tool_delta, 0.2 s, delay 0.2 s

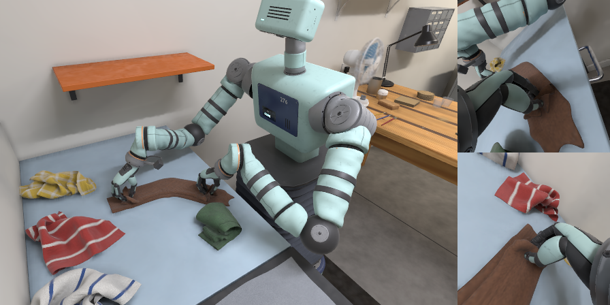R -302 598 665, 3 100 2, -82 4 -57, 6, tips 13 31 103, 17 49 104, 4 51 104. L -45 597 701, -3 100 2, 92 3 -38, 6, tips 13 -31 104, 18 -50 105, 4 -50 105. Base. Camera 1414, 2 53 85, 100 -3 0

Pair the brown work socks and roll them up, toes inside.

R500505500500500500527t499482501i500515501m499513501 L500506500500500500520t499513500i500488500m500490500 B500500500
